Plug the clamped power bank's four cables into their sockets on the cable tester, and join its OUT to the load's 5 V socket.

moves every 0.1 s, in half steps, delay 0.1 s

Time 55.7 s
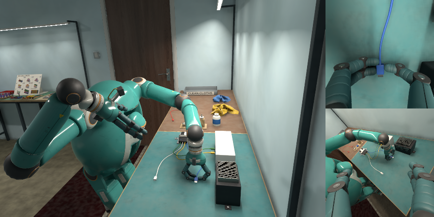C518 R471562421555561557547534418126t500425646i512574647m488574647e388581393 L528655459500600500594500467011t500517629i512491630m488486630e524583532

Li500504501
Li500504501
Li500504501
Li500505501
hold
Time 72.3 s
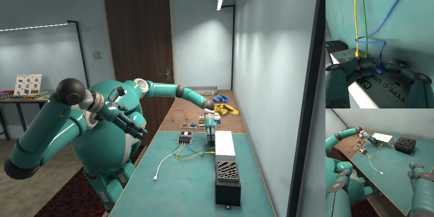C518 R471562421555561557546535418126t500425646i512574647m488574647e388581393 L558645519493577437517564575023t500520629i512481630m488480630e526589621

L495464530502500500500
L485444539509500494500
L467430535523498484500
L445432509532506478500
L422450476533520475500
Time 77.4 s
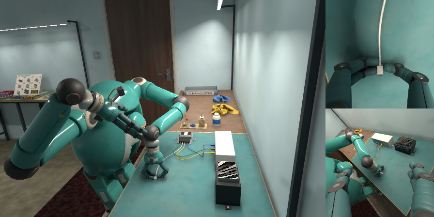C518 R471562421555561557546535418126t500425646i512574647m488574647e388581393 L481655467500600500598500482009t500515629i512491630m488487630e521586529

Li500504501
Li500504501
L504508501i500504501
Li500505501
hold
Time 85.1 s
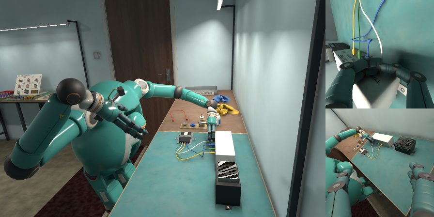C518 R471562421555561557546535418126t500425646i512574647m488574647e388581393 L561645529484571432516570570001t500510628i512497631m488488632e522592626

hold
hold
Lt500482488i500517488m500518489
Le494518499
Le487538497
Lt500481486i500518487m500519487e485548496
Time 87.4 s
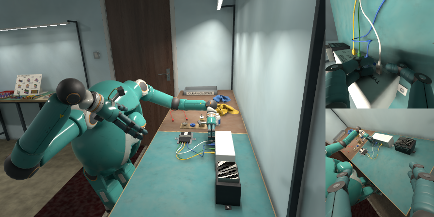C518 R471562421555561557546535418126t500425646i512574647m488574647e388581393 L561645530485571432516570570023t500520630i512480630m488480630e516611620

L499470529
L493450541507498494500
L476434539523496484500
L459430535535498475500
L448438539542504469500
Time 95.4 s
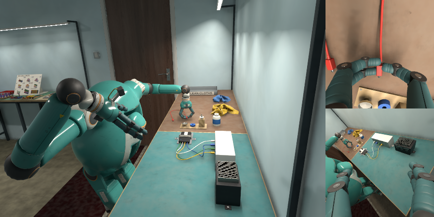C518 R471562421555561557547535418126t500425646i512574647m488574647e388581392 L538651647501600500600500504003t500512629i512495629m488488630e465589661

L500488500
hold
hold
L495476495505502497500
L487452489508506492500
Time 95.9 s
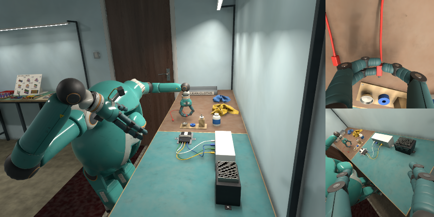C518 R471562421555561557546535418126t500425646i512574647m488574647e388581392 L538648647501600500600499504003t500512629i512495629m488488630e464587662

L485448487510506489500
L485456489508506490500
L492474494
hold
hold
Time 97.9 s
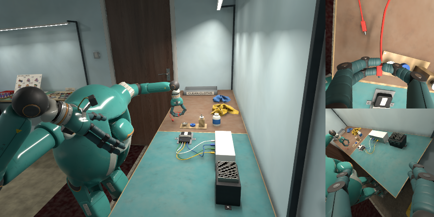C518 R455562398555561557546534418126t500425646i512574647m488574647e374581371 L520637621508599506600492499003t500512629i512495629m488488630e446585641

B492462500
B492462500
B492462500
B493463500
B493464500
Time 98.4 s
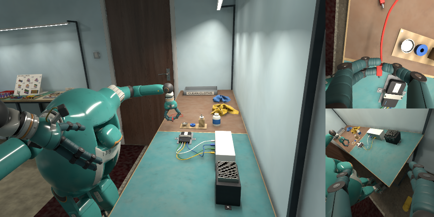C518 R442562378555561557546535418126t500425646i512574647m488574647e360581350 L507637602508599506600492499003t500512629i512495629m488488630e432585620

B493466500
B493468499
B494470499
B495473500
B495476500
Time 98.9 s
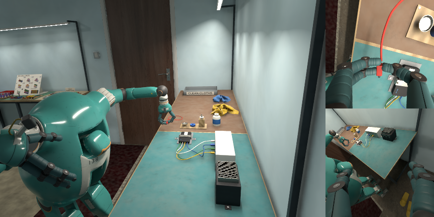C518 R433562365555561557546534418126t500425646i512574647m488574647e352581338 L498637588508599506600492499003t500512629i512495629m488488630e424585608

B496479500
B496482500
B497486500
B498491500
B499495500
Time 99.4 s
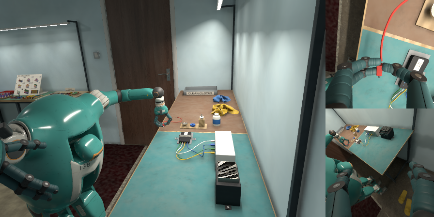C518 R428562356555561557546535418126t500425646i512574647m488574647e345581329 L493637579508599506600492499003t500512629i512495629m488488630e418585599

hold
hold
hold
hold
hold
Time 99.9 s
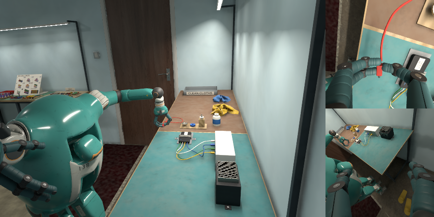C518 R428562356555561557546535418126t500425646i512574647m488574647e345581328 L493637579508599506600492499003t500512629i512495629m488488630e417585598

hold
hold
hold
hold
hold
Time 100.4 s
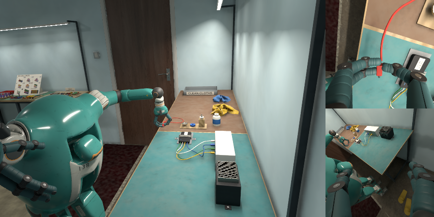C518 R428562356555561557546535418126t500425646i512574647m488574647e345581328 L493637579508599506600492499003t500512629i512495629m488488630e417585598

hold
hold
hold
hold
hold
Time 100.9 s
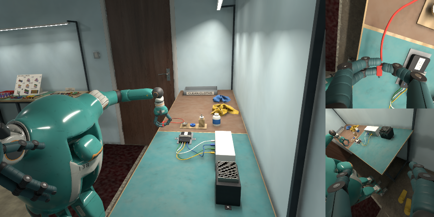C518 R428562356555561557546535418126t500425646i512574647m488574647e345581328 L493637579508599506600492499003t500512629i512495629m488488630e417585598

hold
hold
hold
hold
hold
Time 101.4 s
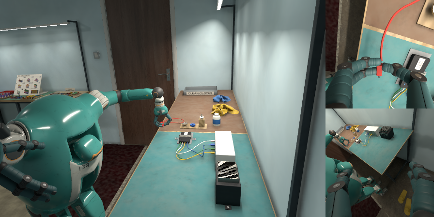C518 R428562356555561557546535418126t500425646i512574647m488574647e345581328 L493637579508599506600492499003t500512629i512495629m488488630e417585598

hold
hold
hold
hold
hold
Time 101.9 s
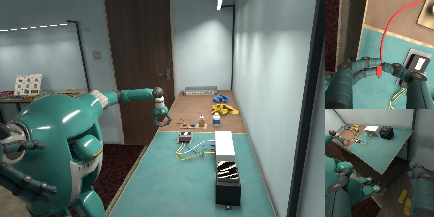C518 R428562356555561557546535418126t500425646i512574647m488574647e345581328 L493637579508599506600492499003t500512629i512495629m488488630e417585598

hold
hold
hold
hold
hold
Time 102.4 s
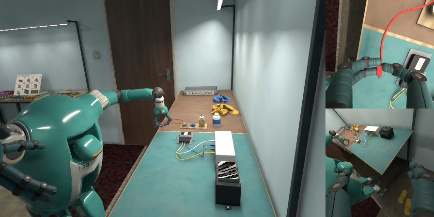C518 R428562356555561557546535418126t500425646i512574647m488574647e345581328 L493637579508599506600492499003t500512629i512495629m488488630e417585598

hold
hold
hold
hold
hold
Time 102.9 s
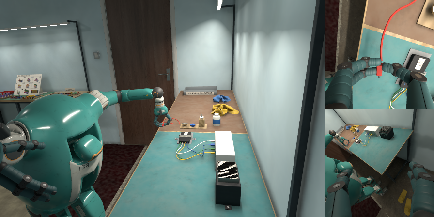C518 R428562356555561557546535418126t500425646i512574647m488574647e345581328 L493637579508599506600492499003t500512629i512495629m488489630e417585598

hold
hold
hold
hold
hold
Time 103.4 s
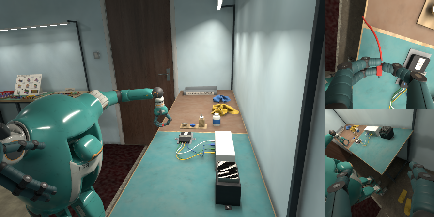C518 R428562356555561557546535418126t500425646i512574647m488574647e345581328 L493637579508599506600492499003t500512629i512495629m488488630e417585598

hold
hold
hold
hold
hold
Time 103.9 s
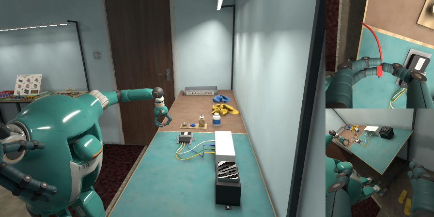C518 R428562356555561557546535418126t500425646i512574647m488574647e345581328 L493637579508599506600492499003t500512629i512495629m488488630e417585598

hold
hold
hold
hold
hold
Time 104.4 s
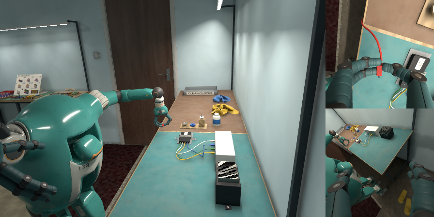C518 R428562356555561557546535418126t500425646i512574647m488574647e345581328 L493637579508599506600492499003t500512629i512495629m488489630e417585598

hold
hold
hold
hold
hold
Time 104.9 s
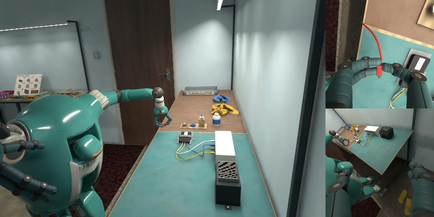C518 R428562356555561557546535418126t500425646i512574647m488574647e345581328 L493637579508599506600492499003t500512629i512495629m488488630e417585598

hold
hold
hold
hold
hold
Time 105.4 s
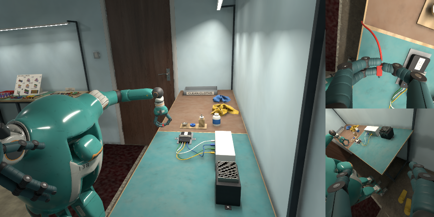C518 R428562356555561557546535418126t500425646i512574647m488574647e345581328 L493637579508599506600492499003t500512629i512495629m488488630e417585598

hold
hold
hold
L510480491501500496500
L520456481503500489500
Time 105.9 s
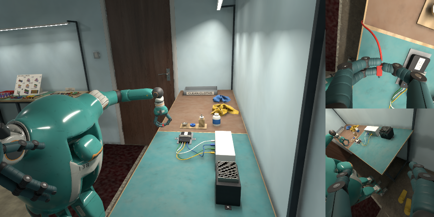C518 R428562356555561557546535418126t500425646i512574647m488574647e345581328 L493636579508599506600492499003t500512629i512495629m488488630e417585598

L530438470506498484500
L535428467506498482500
L538420464505498480500
L538418464505498480500
L539418459505498480500
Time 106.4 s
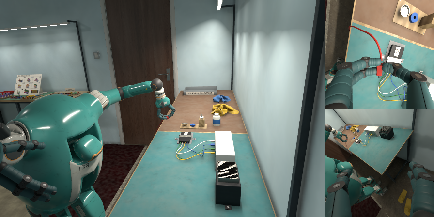C518 R428562356555561557546535418126t500425646i512574647m488574647e345581328 L502618571524596512597476500003t500512629i512495629m488488630e423581598

L538420456505498480500
L538422452503498481500
L534424446499498480500
L531428441495500481500
L529434435494500483500
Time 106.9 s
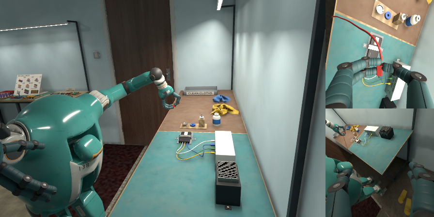C518 R428562356555561557546535418126t500425646i512574647m488574647e345581328 L513596558541590514591458501003t500512629i512495629m488489630e435572595

L528436431492500483500
L527438427491500482500
L525440428489500482500
L525440426489500482500
L525440426489498482500
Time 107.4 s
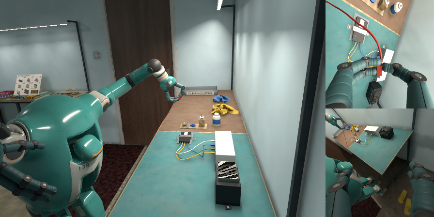C518 R428562356555561557546535418126t500425646i512574647m488574647e345581328 L520579539555583508583444505003t500512629i512495629m488489630e445559590

L522444422488500484500
L519448417486500487500
L514454414485500489500
L509464409482500492500
L504472406480502495500
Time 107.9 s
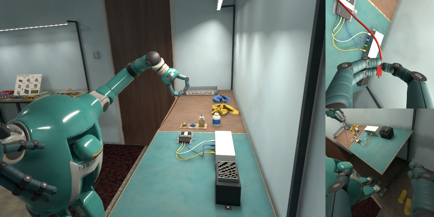C518 R428562356555561557546534418126t500425646i512574647m488574647e345581328 L526564513565576497575435515003t500512629i512495629m488489630e453538578

L499478405481502498500
L497484404480502501500e517454453
L495486402478502501500
L495488402478502501500
L494486407480502501500
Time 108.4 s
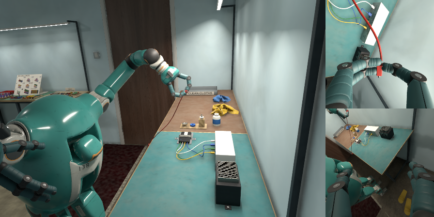C518 R428562356555561557546535418126t500425646i512574647m488574647e345581328 L525560489565574484575439525002t500512629i512495629m488489630e456527568

L493488413480502503500
L496490425482502502500
L497492437485502499500
L498494451490502500500e510490473
L497494464492500500500e510496481
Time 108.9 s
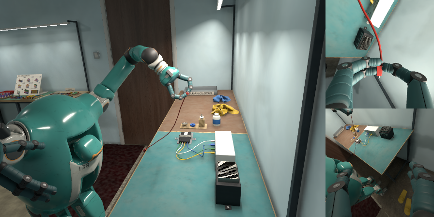C518 R428562356555561557546534418126t500425646i512574647m488574647e345581328 L524557468564571472576444533002t500512629i512495629m488489630e459518555

L499498480494500499500
hold
hold
hold
hold
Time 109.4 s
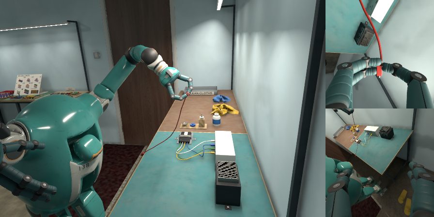C518 R428562356555561557546535418126t500425646i512574647m488574647e345581328 L524557465564570470576446535002t500512629i512495629m488489630e460517552

hold
hold
hold
hold
Le513516503
Le524528504
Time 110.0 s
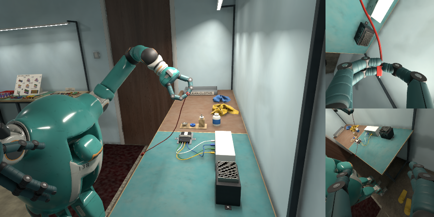C518 R428562356555561557546535418126t500425646i512574647m488574647e345581328 L524557465564570470576446535002t500512629i512495629m488489630e460517552

L500502502500500502500e526530504
Le521526503
Le521528503
Le521528501
Le519528503
